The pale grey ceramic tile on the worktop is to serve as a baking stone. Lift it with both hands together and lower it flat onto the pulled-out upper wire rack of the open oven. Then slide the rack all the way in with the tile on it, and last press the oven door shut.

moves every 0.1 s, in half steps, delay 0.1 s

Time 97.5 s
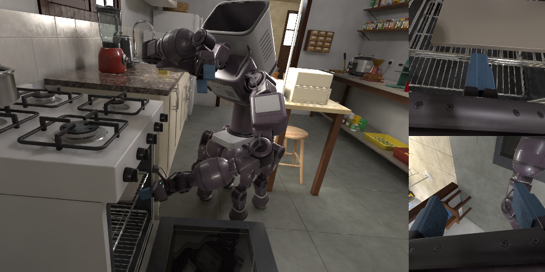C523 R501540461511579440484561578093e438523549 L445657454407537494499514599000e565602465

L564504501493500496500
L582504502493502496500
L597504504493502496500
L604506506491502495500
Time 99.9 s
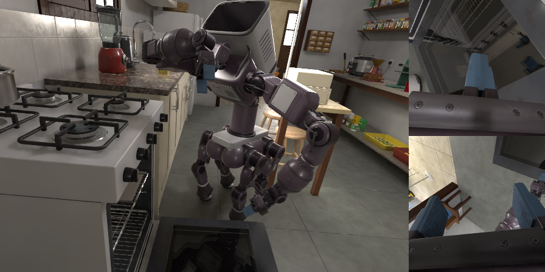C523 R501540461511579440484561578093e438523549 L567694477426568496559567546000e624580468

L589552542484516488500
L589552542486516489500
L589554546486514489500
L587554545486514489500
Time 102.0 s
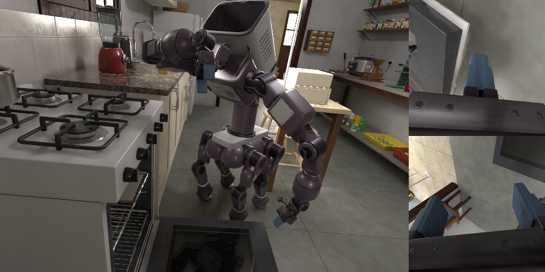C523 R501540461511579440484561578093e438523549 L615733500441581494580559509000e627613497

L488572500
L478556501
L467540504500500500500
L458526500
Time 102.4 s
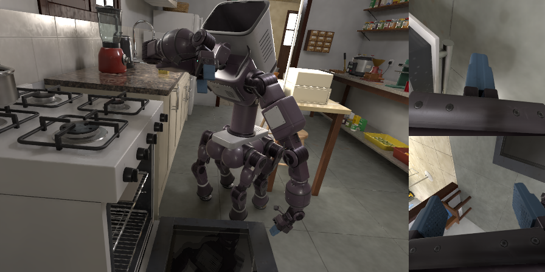C523 R501540461511579440484561578093e438523549 L611746500441580494580559509000e617626509

L453518500
L453510500498500499500
L461500503
L476486502499500502500
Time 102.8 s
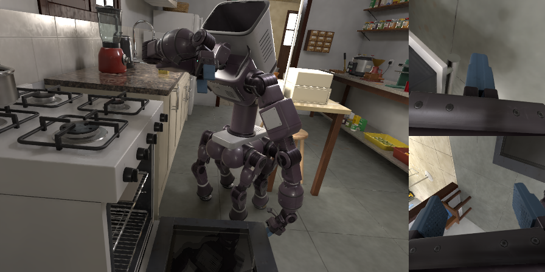C523 R501540461511579440484561578093e438523549 L603749500441581493580559509000e614627508

L471470501500500504500
L474460501500500504500
L474456501500500507500
L478456501500500507500
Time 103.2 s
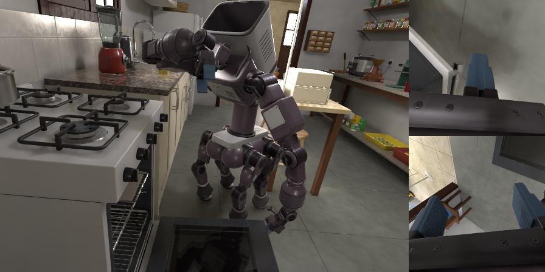C523 R501540461511579440484561578093e438523549 L601743501437578494577563506000e619620501

L482456499500500507500
L493454500500502507500
L493450500501502510500
L496450500501502510500
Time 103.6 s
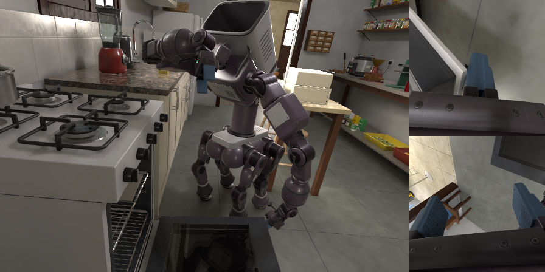C523 R501540461511579440484561578093e438523549 L598735501433574495574568504000e624614495

L496448500500502512500
L493438500501504514500
L486422501501504517500
L479406499503506523500
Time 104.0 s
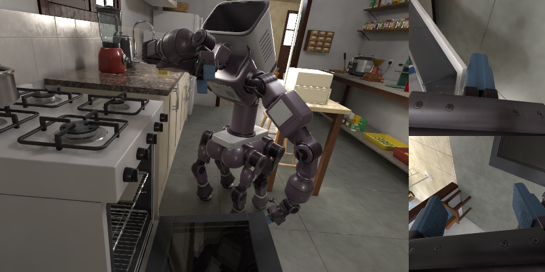C523 R501540461511579440484561578093e438523549 L597725501427568497568574502000e628606490

L474392501502508527500
L471384501501508529500e514430453
L467382501501508526500e510428452
L462384501502506524500e508430458
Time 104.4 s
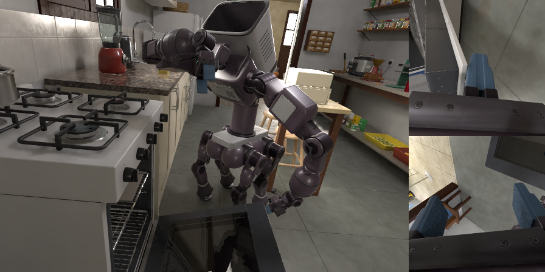C523 R501540461511579440484561578093e438523549 L591704501416554501554584499000e632592481

L460388502501506522500e505428461
L456390499501504517500
L454392498
L452394499
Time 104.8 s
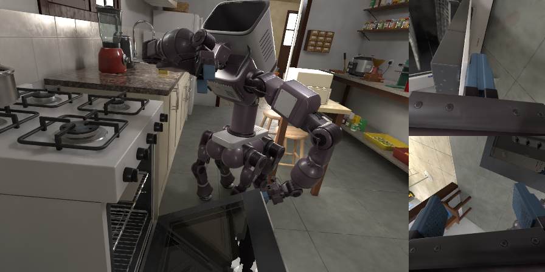C523 R501540461511579440484561578093e438523549 L583683502410543505543590499000e632578473

L448396497497500501500
L445398498
L441400497497500501500
L437404497
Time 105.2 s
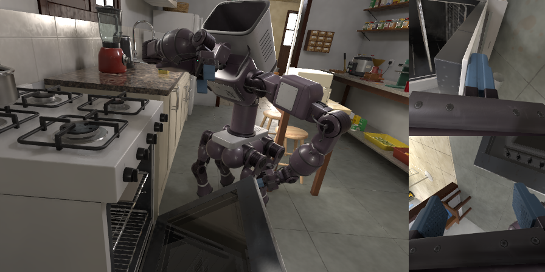C523 R501540461511579440484561578093e438523549 L572663502410544506544590499000e631562468

L429404498497500505500
L428404496497500510500
L423406496496500514500
L420410497497500517500
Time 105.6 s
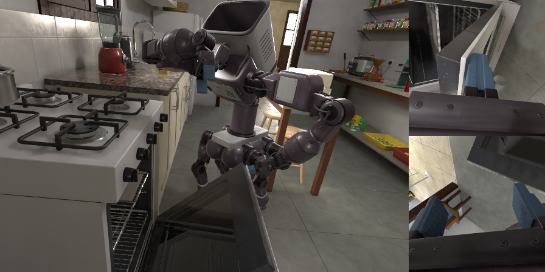C523 R501540461511579440484561578093e438523549 L558646503410544506544590499000e627551464

L416412497498500522500
L412416499498502527500
L409418500497502528500e481500489
L407422500499502530500
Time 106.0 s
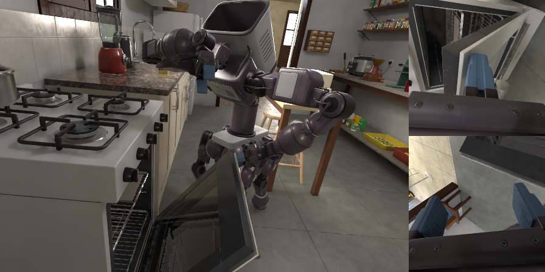C523 R501540461511579440484561578093e438523549 L541630503406532508532595499000e624548462

L404426501499502530500
L401432502500504528500
L398438502499504525500
L396444503499502521500
